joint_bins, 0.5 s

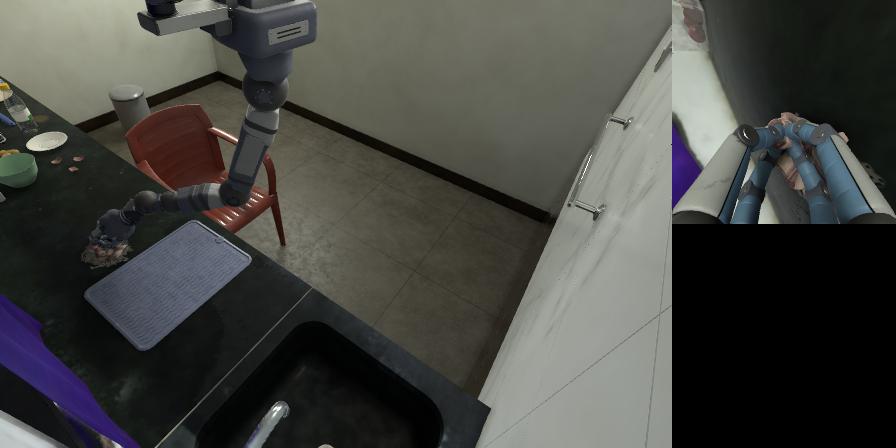R joints 43 14 75 0 -37 -135, 423 -397 21, 57 -54 -62, 17 82 -55, 3, tips 0 -8 146, 10 1 146, 0 12 146, -11 2 147. Torso joints 409. Base. Camera 506 671 922, -54 -45 -71, -68 73 5

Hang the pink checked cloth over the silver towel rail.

129 96 172 128 117 128 0 128 128 128 128 128 128 128 128 128 128 128 128 128 128 128 128
